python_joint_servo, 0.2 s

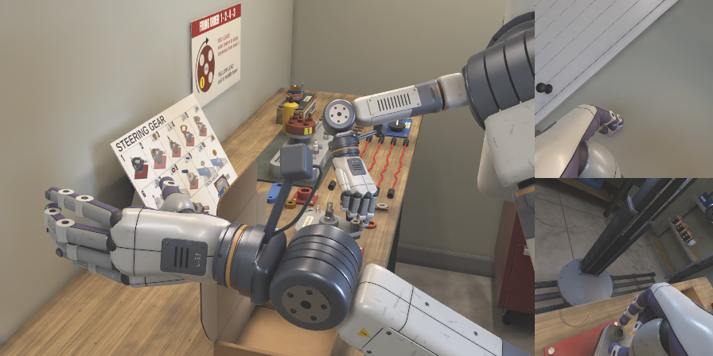R joints 43 48 -65 85 94 -87 -119, 427 -258 112, 8 3 -100, -83 56 -5, 14, tips 15 26 124, 15 67 125, 7 43 74, -10 40 66, -21 39 60. L joints -33 18 49 135 54 -24 75, 400 467 458, 91 -40 3, -40 -91 -9, 96, tips 15 12 123, 21 -106 124, 4 -106 125, -13 -107 122, -28 -104 102. Torso joints 928. Base. Camera -19 886 725, 46 -79 -39, -86 -51 2
right.servo_j([0.752, 0.845, -1.133, 1.491, 1.642, -1.524, -2.070])
right.gripper.move(0.014)
right.move_thumb(0.015, 0.026, 0.124)
right.move_index(0.015, 0.067, 0.125)
right.move_middle(0.007, 0.043, 0.074)
right.move_ring(-0.010, 0.040, 0.066)
right.move_little(-0.021, 0.039, 0.060)
left.servo_j([-0.571, 0.320, 0.859, 2.364, 0.944, -0.412, 1.315])
left.gripper.move(0.096)
left.move_thumb(0.015, 0.012, 0.123)
left.move_index(0.021, -0.106, 0.124)
left.move_middle(0.004, -0.106, 0.125)
left.move_ring(-0.013, -0.107, 0.122)
left.move_little(-0.028, -0.104, 0.102)
torso.move(0.928)
base.move(0.000, 0.000, 0.000)

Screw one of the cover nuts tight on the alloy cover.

right.servo_j([0.864, 0.763, -1.280, 1.476, 1.520, -1.692, -2.348])
right.gripper.move(0.009)
right.move_thumb(0.015, 0.030, 0.124)
right.move_index(0.015, 0.063, 0.125)
right.move_ring(-0.010, 0.041, 0.066)
left.servo_j([-0.572, 0.321, 0.861, 2.365, 0.945, -0.413, 1.316])
